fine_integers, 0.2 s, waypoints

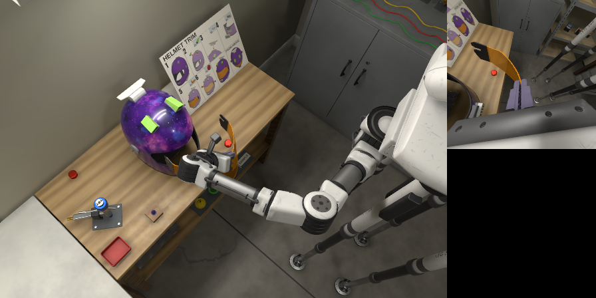R 623 240 1033, -22 -73 -65, -92 -7 39, 2. Base. Camera 438 711 2083, 18 -41 -89, -86 -51 5
62303,24037,103341,18138,-14269,3880,217,0,0,0

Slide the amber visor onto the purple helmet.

66615,24852,101682,18339,-14170,3974,0,-15,-15,0
